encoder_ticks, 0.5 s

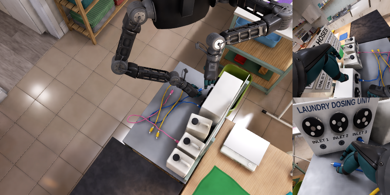R joints 24 35 -80 102 0 -26 93, 353 55 22, -15 63 -76, 97 24 1, 15, tips 15 26 124, 15 68 125, 6 44 74, -10 40 66. L joints 102 34 -91 122 65 -76 73, 460 1 406, 1 0 -100, -94 34 -1, 42, tips 15 -8 124, 15 -85 125, 6 -44 74, -10 -40 66. Torso joints 526. Base. Camera 984 -396 1638, -39 6 -92, 26 96 -5
2321,2447,1143,3209,2049,1757,3101,15,15,26,124,15,68,125,6,44,74,-10,40,66,3209,2430,1008,3432,2793,1184,2874,42,15,-8,124,15,-85,125,6,-44,74,-10,-40,66,526,0,0,2048

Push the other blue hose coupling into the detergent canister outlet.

2309,2432,1148,3187,2036,1765,3101,15,15,26,124,15,68,125,6,44,74,-10,40,65,3209,2431,1008,3433,2793,1184,2873,41,15,-8,124,15,-85,125,6,-44,74,-10,-40,66,526,0,0,2048
